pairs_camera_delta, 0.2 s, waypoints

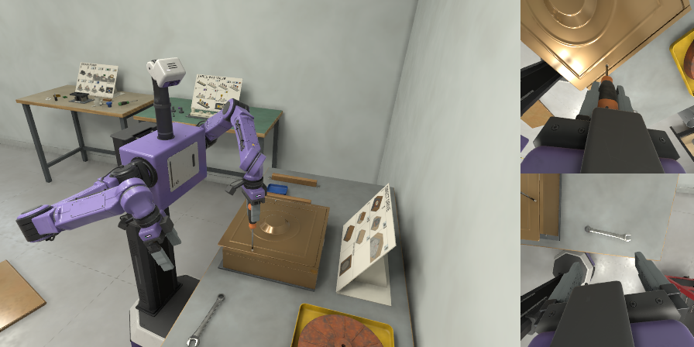R -256 230 963, 35 82 45, 1 48 -88, 94. L -25 147 1179, 0 88 47, 39 43 -81, 30. Base. Camera 941, 3 -88 -47

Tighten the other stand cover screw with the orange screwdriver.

R: position x=+1 y=+0 z=+0 rotation rx=+0.0 ry=+0.0 rz=+0.1 | L: position x=+1 y=+2 z=+0 rotation rx=-1.1 ry=+30.8 rz=+16.5 grip=-30 | base forward=+0 left=+0 turn_left=+0.0
